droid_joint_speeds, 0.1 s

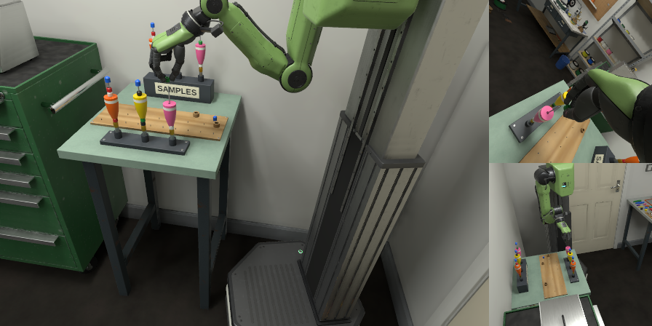R joints -2 2 136 -91 -11, 433 -172 214, 10 -14 -99, 99 15 8, 8, tips 15 35 125, 24 59 125, 7 57 126, -10 41 61. Torso joints 852. Base. Camera 360 676 548, -14 -80 -59, -99 13 7

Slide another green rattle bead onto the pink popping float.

[-0.03, -0.08, -0.02, 0.03, -0.08, 1.00, 0.000, 0.000, 0.000, 0.000, 0.000, 0.000, 0.000, 0.000, 0.000, 0.000, 0.000, 0.000, 0.000, 0.000, 0.000, 0.00]
